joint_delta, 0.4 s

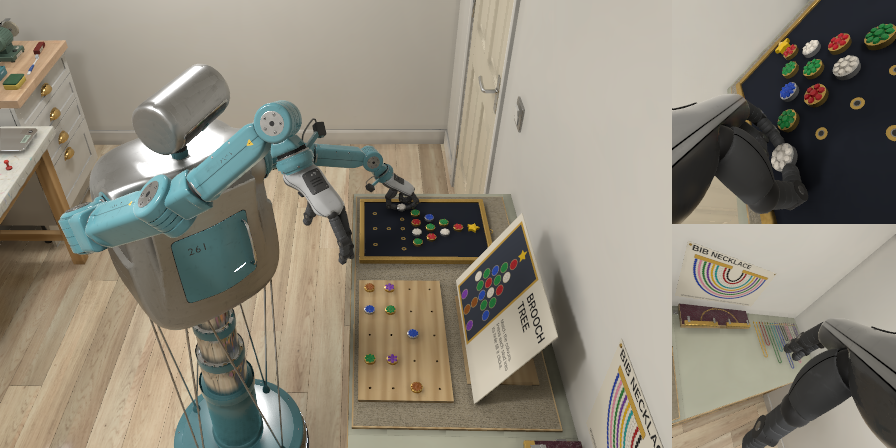R joints 122 -16 -54 37 55 -106 46, 505 56 621, 0 0 -100, 100 0 0, 96, tips 15 -12 123, 21 106 124, 4 106 125. L joints -47 25 62 77 69 -40 -21, 14 710 25, 0 0 -100, -64 -77 0, 14, tips 17 -26 107, 17 -66 108, 6 -44 63. Torso joints 456. Base. Camera 1201 -436 1386, -61 45 -65, 61 79 -3

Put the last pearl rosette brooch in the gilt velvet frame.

L505501497492501504494486t500496498i502508496m500499500
